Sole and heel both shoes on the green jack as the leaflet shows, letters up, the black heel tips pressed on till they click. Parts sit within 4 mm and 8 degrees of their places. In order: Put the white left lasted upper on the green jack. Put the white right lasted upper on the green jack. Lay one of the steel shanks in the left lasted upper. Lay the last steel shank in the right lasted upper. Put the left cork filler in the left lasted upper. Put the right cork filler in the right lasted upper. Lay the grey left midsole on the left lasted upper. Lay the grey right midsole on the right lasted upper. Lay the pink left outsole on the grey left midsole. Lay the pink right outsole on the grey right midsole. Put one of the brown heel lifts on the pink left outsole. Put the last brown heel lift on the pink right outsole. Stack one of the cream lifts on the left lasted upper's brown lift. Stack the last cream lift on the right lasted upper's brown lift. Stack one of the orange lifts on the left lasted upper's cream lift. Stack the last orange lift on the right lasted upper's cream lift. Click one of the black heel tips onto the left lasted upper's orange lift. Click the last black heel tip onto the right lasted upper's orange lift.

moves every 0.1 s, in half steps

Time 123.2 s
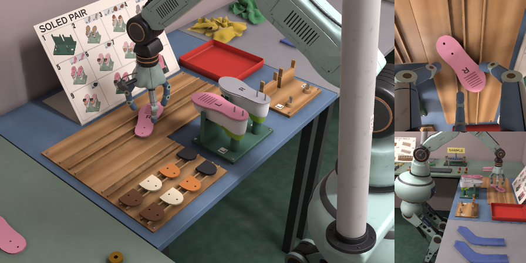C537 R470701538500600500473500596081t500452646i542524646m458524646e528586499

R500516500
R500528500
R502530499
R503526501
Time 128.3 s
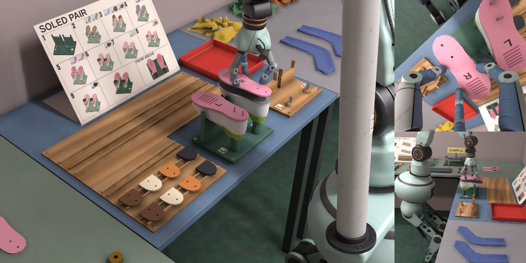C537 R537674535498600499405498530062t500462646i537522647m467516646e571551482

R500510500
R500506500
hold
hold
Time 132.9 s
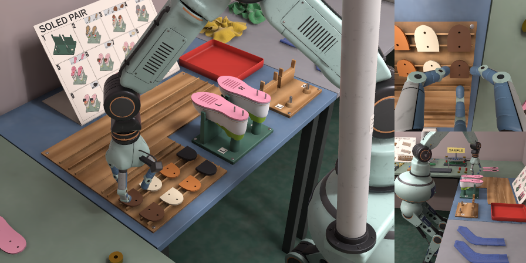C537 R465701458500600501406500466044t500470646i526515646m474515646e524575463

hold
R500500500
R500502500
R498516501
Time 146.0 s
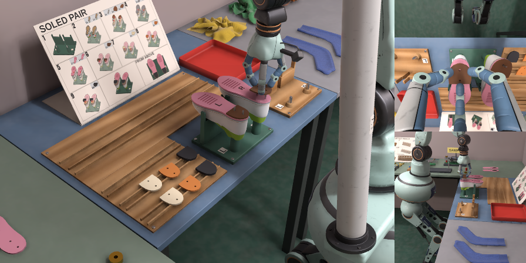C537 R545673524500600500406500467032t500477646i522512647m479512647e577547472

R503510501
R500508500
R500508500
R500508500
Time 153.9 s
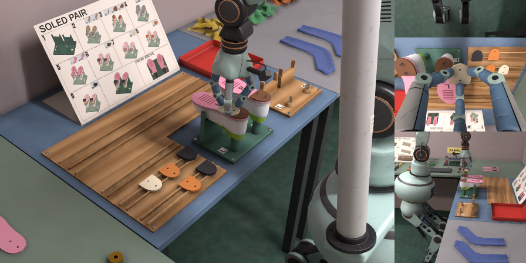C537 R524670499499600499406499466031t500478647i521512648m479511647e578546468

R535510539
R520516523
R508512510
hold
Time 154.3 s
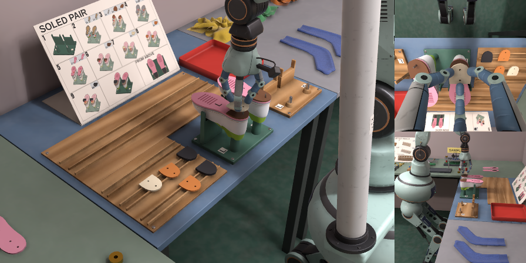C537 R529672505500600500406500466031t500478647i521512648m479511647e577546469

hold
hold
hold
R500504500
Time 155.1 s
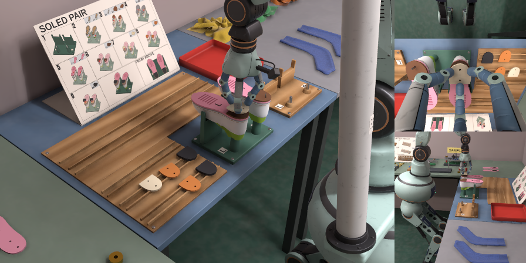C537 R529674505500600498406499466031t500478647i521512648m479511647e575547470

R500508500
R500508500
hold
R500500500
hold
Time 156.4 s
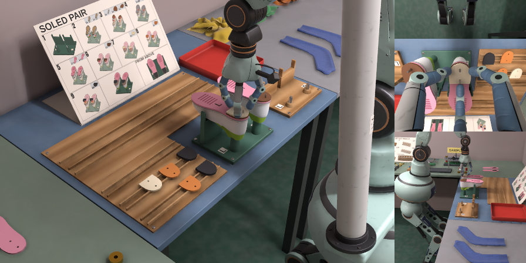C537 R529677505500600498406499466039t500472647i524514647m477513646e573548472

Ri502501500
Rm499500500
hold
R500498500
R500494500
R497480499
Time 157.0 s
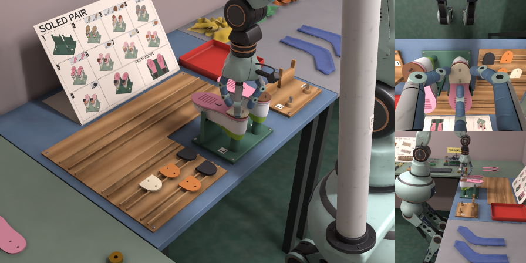C537 R529676505500600498406499466043t500470647i526515647m474515647e574547471

R492470496
R481472488
R467480478
R456488471
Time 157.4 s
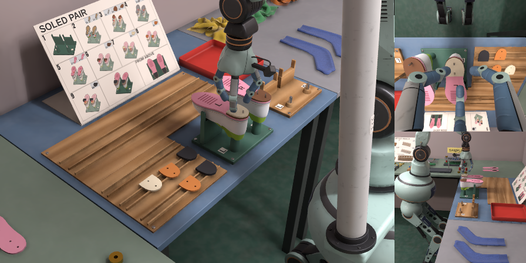C537 R526671503500600498406500466043t500470647i526515647m474515647e576547469

R448496467
R441510463
R433524458500500500500
R429538455
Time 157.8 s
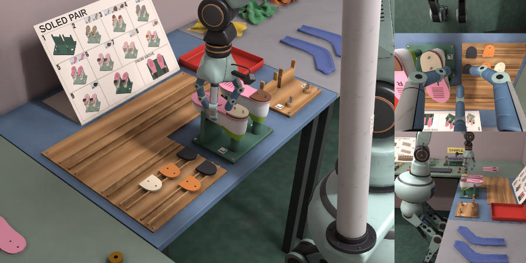C537 R513672494501600499406501466043t500470647i526515647m474515647e569549471

R427548453501500502500
R427554455
R429556453
R429558455
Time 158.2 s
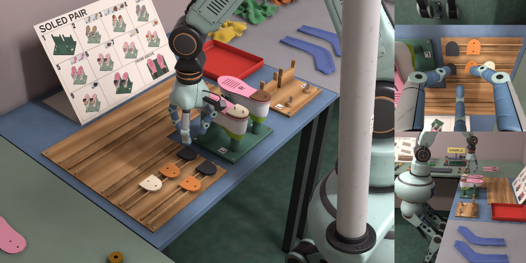C537 R497683484501600499406501466043t500470647i526515647m474515647e552555473

R429558455501500502500
R429558455
R431556454
R443548463
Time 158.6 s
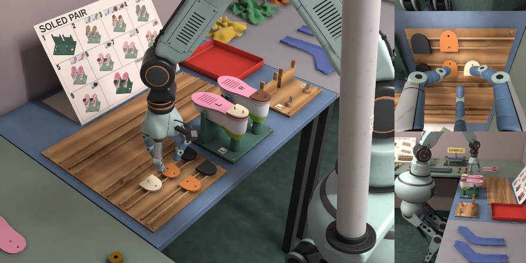C537 R482696474501600500406501466043t500470647i526515647m474515647e536565471

R455536473
R476520487
hold
R500500500501500502500
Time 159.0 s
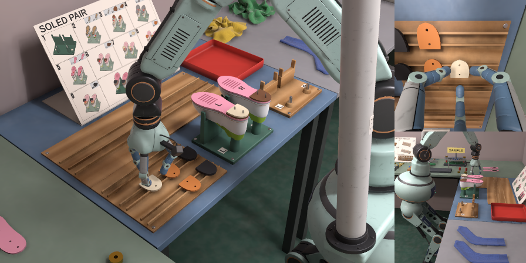C537 R475701471501600500406501466043t500470647i526515647m474515647e530570470

hold
hold
R500516500
R498532501
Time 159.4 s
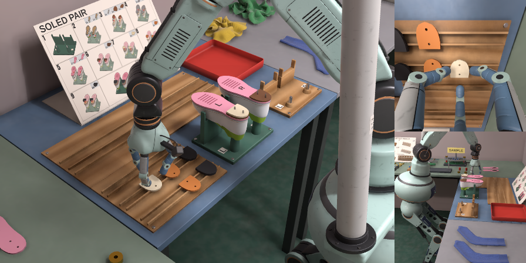C537 R475701471500600500406500466043t500470647i526515647m474515647e529571470

R498534501
R500524500
R501514502
hold
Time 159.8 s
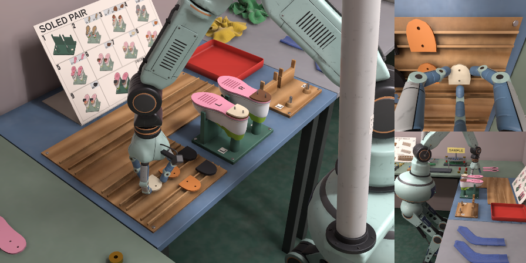C537 R475707471500600500406500466043t500470647i526515647m474515647e526574470

R500500500
Rt500506500i495497500m505497500
Rt500512500i489494500m511494500
Rt500512500m511494500
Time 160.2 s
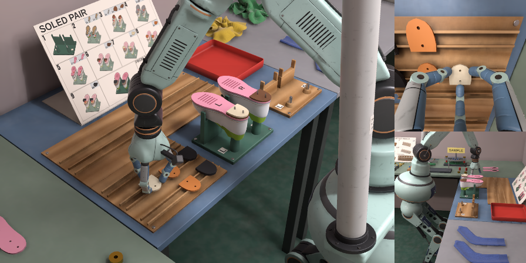C537 R475707471500600500406500466037t500474647i523513647m477513647e526574470

Rt500501499i498499498m503499498
Rt500506497i490495496m510495496
Rt500507497
R500500500t500507498
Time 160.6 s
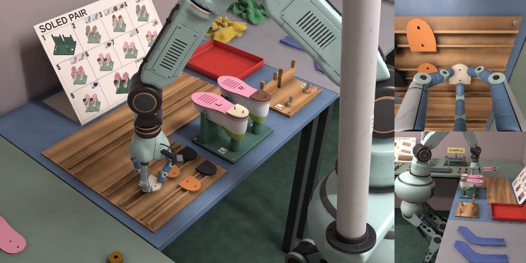C537 R475707471500600500406500466031t500478647i521512647m479512647e526574470

R503486501m510495496
R509466508
R529448522
R551440537
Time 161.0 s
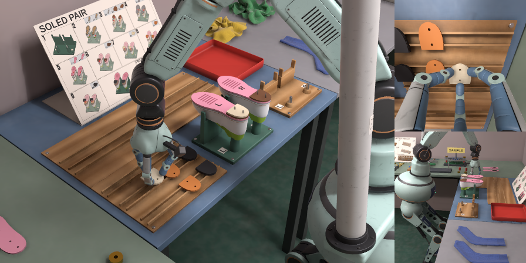C537 R478701473500600500406500466031t500478647i521512648m479512648e531569471

R564436550
R571438554
R574438555
R572438556
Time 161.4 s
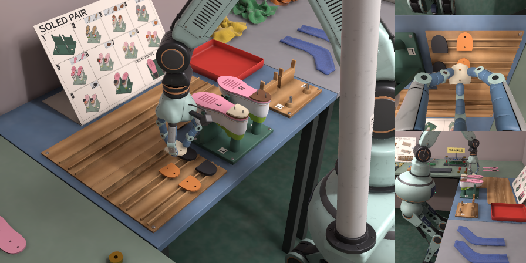C537 R491689482499600500406499466031t500478647i521512648m479512648e548558474

R575436557
R574440555
R577444558
R578452562
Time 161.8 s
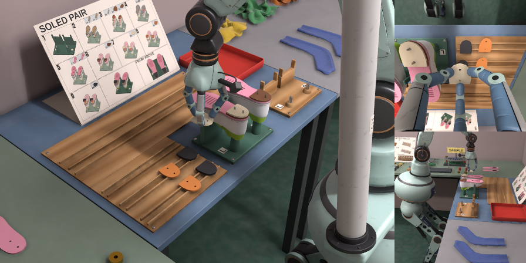C537 R507675495499600500406499466031t500478647i521512648m479512648e566550473

R584466566
R587480567
R589490569
R589498569
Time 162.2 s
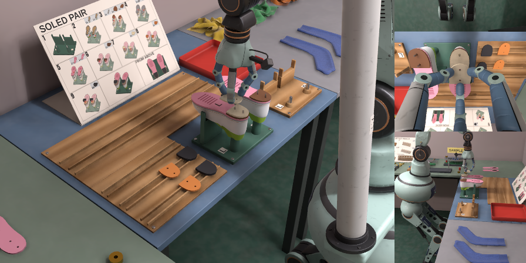C537 R527669510499600499406499466031t500478647i521512648m479512648e576547470

R587502567
R578506560
R555514544
R532520525
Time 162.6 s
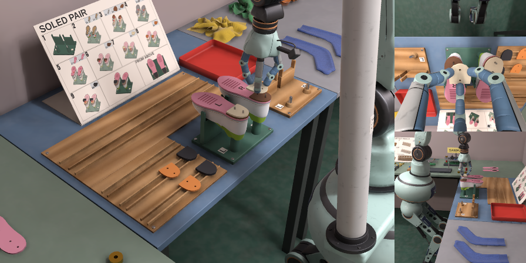C537 R543670522499600499406499467031t500478647i521512648m479512648e578547471

R512514511
R504506505
hold
hold
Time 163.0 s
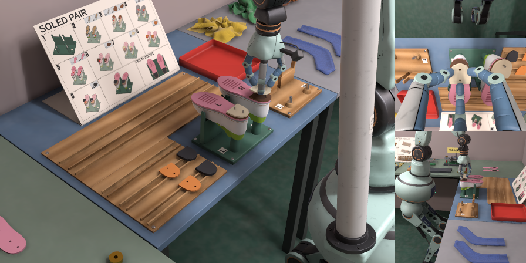C537 R545672524500600500406500466031t500478647i521512648m479512648e577547472

hold
R502504499
R503508501498502501500
R503508501
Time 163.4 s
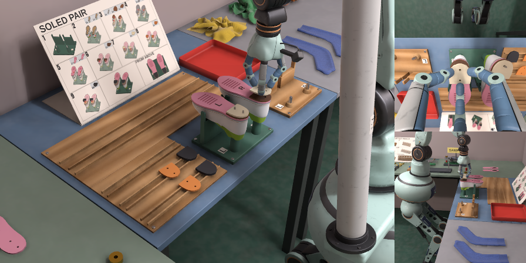C537 R545673524500600500406500467031t500478647i521512648m479512648e576547473

R500508500498500501500
R500508500
R500508500
R500506500
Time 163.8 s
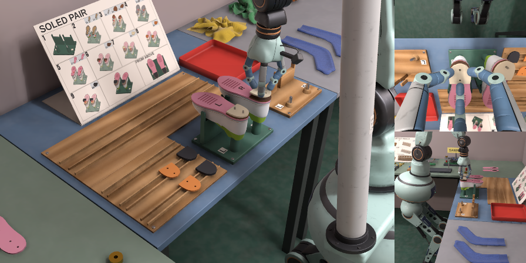C537 R545674524499600499406499467031t500478647i521512648m479512648e575548474

hold
hold
hold
R500508500
R500514500
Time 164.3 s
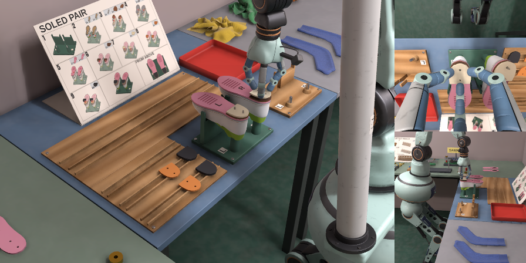C537 R545675524499600499406499467031t500478647i521512648m479512648e575548475

R500510500t500503498i494496497m506497497
Rt500497499i500500498m500500498
Rt500493500i504503499m496503499
Rt500493500i505503499m495504499
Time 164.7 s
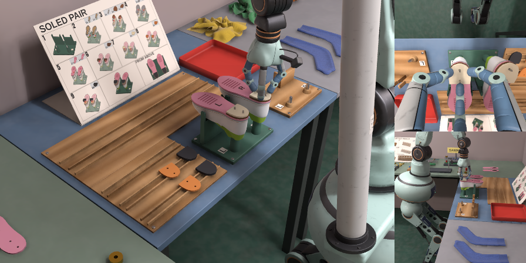C537 R545677524499600499406499467033t500475646i521512646m479512646e574548476

Ri505503500m495503500
Ri502501500m498501500
hold
hold
R500498500
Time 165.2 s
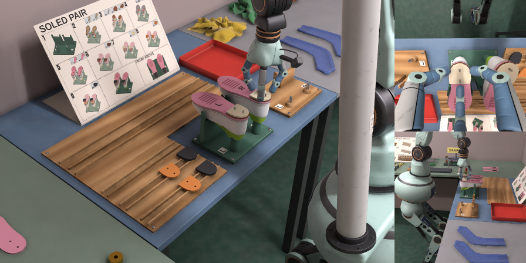C537 R545677524499600499406499467043t500470646i526515646m475515646e574548476

R500494500
R499480498
R496470493
R485472480t500504499i495497499m504497499
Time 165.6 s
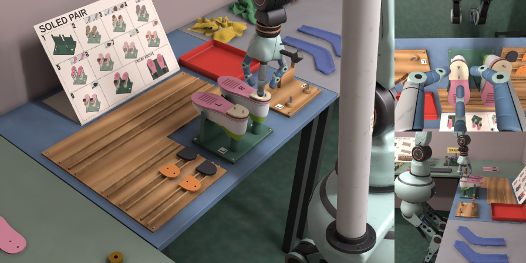C537 R544672523499600499406499467043t500470646i525515646m475515646e576547473

R472482467t500500501i500500501m499500500
R459492455t500503499i496498499m504498499
R451498445t500499501i502501501m499501501
R443500433i501501500
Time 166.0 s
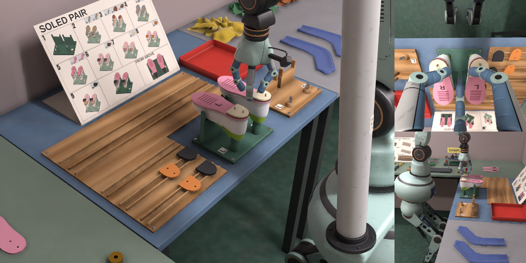C537 R535670512500600499406500467039t500472646i523513646m476514646e578546469

R437500427
R433502422
R433504423
R438510430
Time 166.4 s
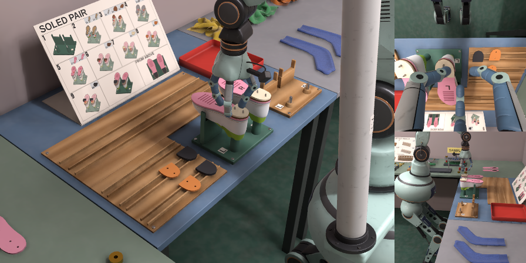C537 R521671496500600500406500467041t500471647i525514647m475514647e576546468

R444520437500498500500
R451536445
R455552450
R458566451
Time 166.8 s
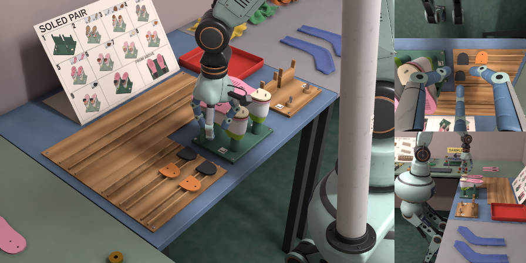C537 R511680484501600500406501466041t500471647i525515647m475514647e566549471

R458574451499500503500
R455578450
R458578451
R464566457
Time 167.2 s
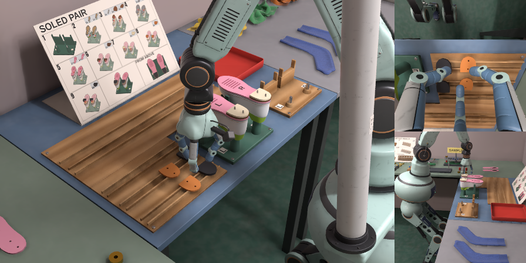C537 R502696474501600500406501466041t500471647i525515647m475514647e548557471

R472550467
R485528482
hold
hold
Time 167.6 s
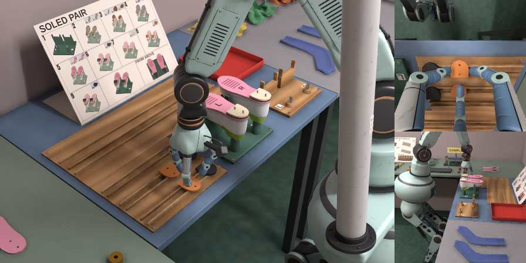C537 R499701470500600500406500466041t500471647i525515647m475514647e540562471

hold
R498516501
R497530503
R499532503
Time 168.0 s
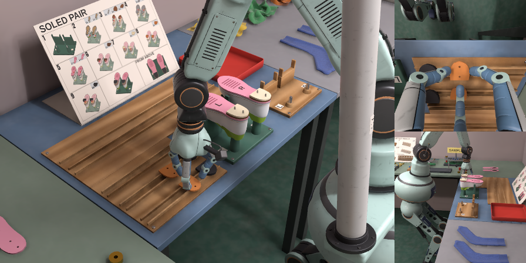C537 R499705471500600500406500466041t500471647i525515647m475514647e538564471

R500526500
R500514500
R500504500
hold
Rt500513500i490494500m510494500
